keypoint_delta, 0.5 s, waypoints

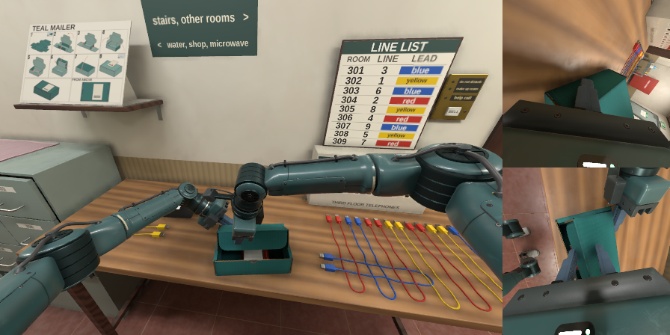R -34 383 359, -17 94 28, -1 -29 96, 35. L -55 476 472, 76 65 -4, 65 -76 0, 0. Base. Head 0 27. Camera 1335, 0 45 89, 100 0 0

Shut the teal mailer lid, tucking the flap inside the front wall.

R500533468500490553500473537 L500500500499500501499500501 B500500500
